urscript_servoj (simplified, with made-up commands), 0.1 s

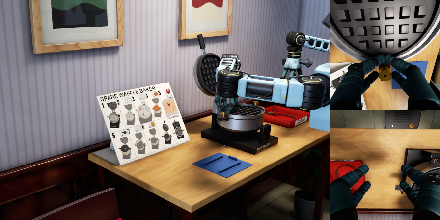R joints 114 64 -90 124 -69 102 152, 369 -220 262, 0 0 -100, -1 100 0, 60, tips 18 -38 131, 19 38 131, -19 38 131, -19 -38 131. L joints 92 31 -85 90 -88 96 -124, 500 104 175, 0 0 -100, -100 7 0, 0, tips 19 6 131, 19 -8 132, -19 -20 131, -19 21 131. Torso joints 663. Base. Camera -490 1503 664, 68 -68 -28, -71 -71 1
right: servoj([1.9853, 1.1103, -1.5634, 2.1603, -1.2047, 1.7741, 2.6527])
right: rq_move(118)
right: set_thumb([0.018, -0.038, 0.131])
right: set_index([0.019, 0.038, 0.131])
right: set_middle([-0.019, 0.038, 0.131])
right: set_ring([-0.019, -0.038, 0.131])
left: servoj([1.6119, 0.5346, -1.4846, 1.5719, -1.5359, 1.6747, -2.1713])
left: rq_move(255)
left: set_thumb([0.019, 0.006, 0.131])
left: set_index([0.019, -0.008, 0.132])
left: set_middle([-0.019, -0.020, 0.131])
left: set_ring([-0.019, 0.021, 0.131])
set_torso([0.663])
set_base([0.000, 0.000, 0.0000])

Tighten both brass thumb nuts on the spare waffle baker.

left: servoj([1.6095, 0.5426, -1.4798, 1.5906, -1.5352, 1.6793, -2.3787])
left: set_thumb([0.019, 0.003, 0.129])
left: set_index([0.019, -0.003, 0.129])
left: set_middle([-0.019, -0.014, 0.130])
left: set_ring([-0.019, 0.014, 0.129])
